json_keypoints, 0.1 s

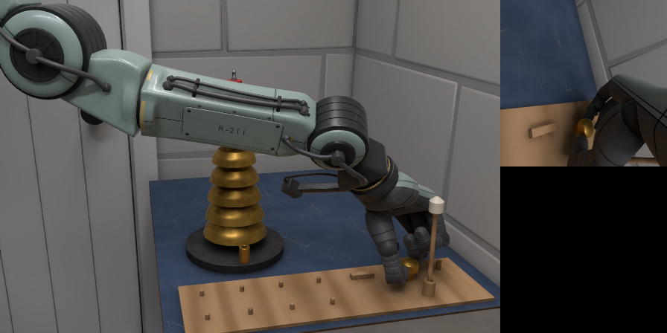R 814 -169 16, 22 -30 -93, 80 60 0, 15, tips 23 32 129, 23 79 131, 8 52 89, -13 48 80. Base. Camera 411 -748 400, 26 91 -32, 96 -27 0
{"arm": {"points": [787.4, -132.2, 126.7, 800.1, -178.9, 15.6, 827.8, -158.1, 15.4], "thumb": [22.6, 32.1, 129.2], "index": [23.4, 79.4, 130.6], "middle": [7.9, 52.3, 89.4], "ring": [-13.2, 48.4, 79.8]}, "base": [0.0, 0.0, 0.000]}

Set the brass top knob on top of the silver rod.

{"arm": {"points": [787.4, -132.2, 126.8, 801.6, -177.8, 15.6, 826.4, -159.3, 15.5], "thumb": [22.5, 33.7, 128.2], "index": [23.9, 74.4, 130.6], "middle": [7.9, 52.4, 89.1], "ring": [-13.2, 48.4, 79.2]}}
